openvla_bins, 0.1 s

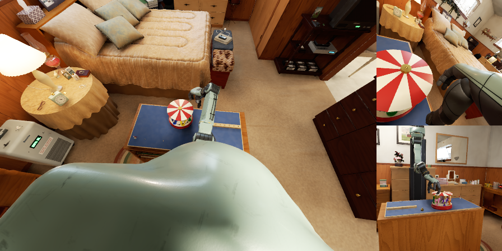R 52 -188 1000, -3 47 88, -56 -74 37, 76, tips 20 4 149, 31 99 150, 8 98 150, -13 49 79. Base. Head 21 62. Camera 1726, 0 -48 -88

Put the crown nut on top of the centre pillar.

145 132 134 129 131 135 128 128 131 128 128 125 128 128 126 128 128 128 128 128 128 128 128 128
